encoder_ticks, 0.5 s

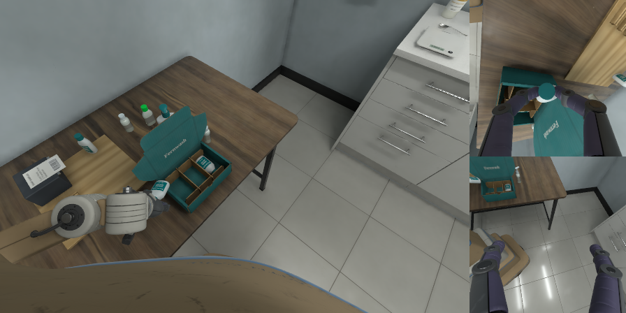R joints 44 129 -60 140 -20 21 168, 271 -391 413, 52 44 -73, 69 -72 6, 126, tips 0 -74 146, 0 74 147. L joints -5 40 -41 132 -24 -97 -20, 254 289 144, 38 26 -89, 1 96 29, 17, tips 0 16 145, 0 -18 146. Torso joints 635. Base. Head 12 57. Camera 80 13 731, 53 11 -84, 20 -98 0
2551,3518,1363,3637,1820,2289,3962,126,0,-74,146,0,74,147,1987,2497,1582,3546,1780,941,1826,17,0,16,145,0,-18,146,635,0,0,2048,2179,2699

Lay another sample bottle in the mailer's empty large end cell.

2551,3518,1363,3637,1820,2289,3962,126,0,-74,146,0,74,147,2106,2354,1539,3431,1832,842,2116,2,0,-12,129,0,23,120,635,0,0,2048,2178,2699
